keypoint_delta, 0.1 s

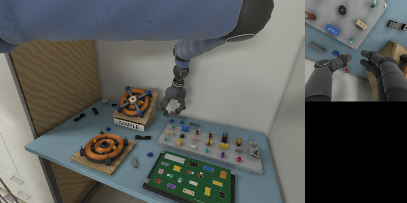R 112 485 857, -11 98 16, -99 -9 -11, 24, tips 0 -24 177, 15 22 178, -15 22 178. Base. Camera 583, 1 44 90, 100 -1 0

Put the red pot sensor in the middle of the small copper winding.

R500503533506499504497498510t500500500i500500501m500500500 B500500500
